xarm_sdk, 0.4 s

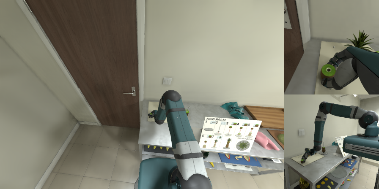R 610 145 31, 21 48 -85, 91 -40 0, 35, tips 15 20 124, 24 70 126, 6 70 125. Base. Camera 22 182 918, 71 8 -70, 11 -99 0
arm.set_servo_cartesian([610.3, 145.2, 30.9, 179.9, -32.0, 66.2])
arm.set_gripper_position(311)
arm.move_thumb(14.7, 19.8, 124.4)
arm.move_index(24.4, 70.1, 125.6)
arm.move_middle(6.0, 69.7, 125.3)
base.move(0.0, 0.0, 0.0)

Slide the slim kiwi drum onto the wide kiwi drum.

arm.set_servo_cartesian([611.6, 130.8, 78.6, 179.8, -32.0, 64.8])
arm.set_gripper_position(179)
arm.move_thumb(15.4, 31.8, 122.4)
arm.move_index(23.6, 64.2, 124.5)
arm.move_middle(5.8, 63.7, 123.5)
base.move(0.2, 0.0, 0.0)
